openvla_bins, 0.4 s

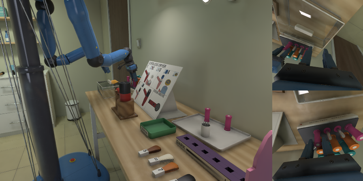R -12 -88 1346, 27 89 37, -45 -22 86, 30. L -240 -160 1403, 41 82 40, -59 -10 80, 37. Base. Camera 377, -3 -96 -26

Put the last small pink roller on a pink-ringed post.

105 90 113 130 117 127 81 128 128 128 128 128 128 101 128 128 128
